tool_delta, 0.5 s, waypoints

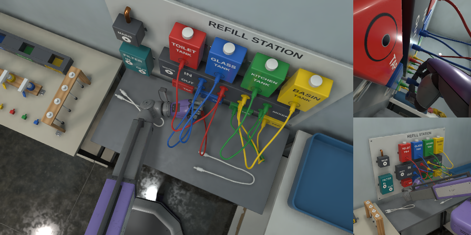R 107 1125 339, 94 34 1, 34 -93 -15, 0, tips 17 36 104, 19 58 104, 7 32 70, -8 28 65, -16 31 56. Base. Camera 2017, -1 97 25, 100 1 0

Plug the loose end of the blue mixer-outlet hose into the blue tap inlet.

R513499508500501500501t505525480i506476478m500500501r500500499l501500501 B500500500
